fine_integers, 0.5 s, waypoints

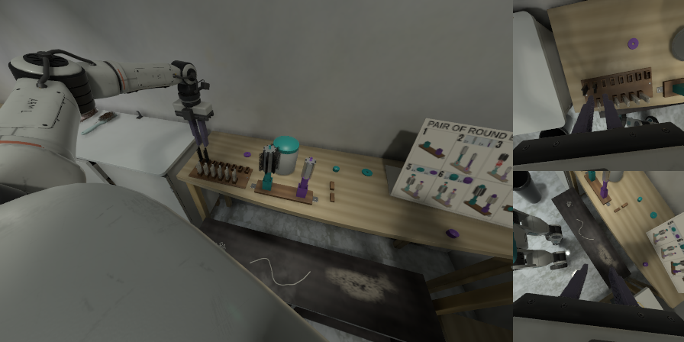R 442 -263 329, 9 28 -96, 95 -32 0, 51. L 462 586 141, 0 -1 -100, 34 -94 0, 21. Base. Head 38 46. Camera 133 50 577, 55 43 -72, 61 -79 0
44249,-26300,32850,-23980,-17131,-3573,5086,46188,58564,14064,30890,5447,-42,2146,0,0,0,6609,7995

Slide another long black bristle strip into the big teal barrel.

44268,-26349,32825,-23978,-17127,-3562,5086,46087,59353,8814,30847,6063,-25,2146,2,0,2,6585,8000
